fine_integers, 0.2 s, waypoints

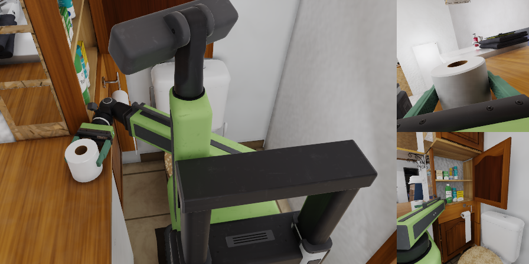R 147 478 469, -95 31 -3, 31 95 0, 92. Camera -589 261 1275, 70 -15 -70, -18 -98 3
14675,47800,46852,-2516,-15910,-2431,9247

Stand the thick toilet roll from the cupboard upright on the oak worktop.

14666,47800,46562,-2513,-15905,-2431,9013
